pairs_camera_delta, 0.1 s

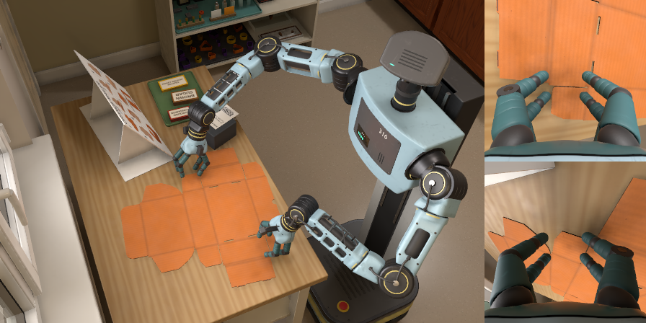R -182 30 1838, -23 83 50, 86 -7 51, 47, tips 19 -32 131, 19 32 131, -19 32 131, -19 -32 131. L 82 253 1662, -40 54 74, -33 -84 43, 47, tips 19 32 131, 19 -32 131, -19 -32 131, -19 32 131. Base. Camera 1477, 1 -63 -77

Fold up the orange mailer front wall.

R: position x=+7 y=+7 z=+1 grip=+1 thumb thumb_x=+0 thumb_y=+0 thumb_z=+0 index index_x=+0 index_y=+0 index_z=+0 middle middle_x=+0 middle_y=+0 middle_z=+0 ring ring_x=+0 ring_y=+0 ring_z=+0 | L: position x=-6 y=+0 z=+6 rotation rx=+0.1 ry=+0.0 rz=+0.0 grip=+1 thumb thumb_x=+0 thumb_y=+0 thumb_z=+0 index index_x=+0 index_y=+0 index_z=+0 middle middle_x=+0 middle_y=+0 middle_z=+0 ring ring_x=+0 ring_y=+0 ring_z=+0 | base forward=+0 left=+0 turn_left=+0.0
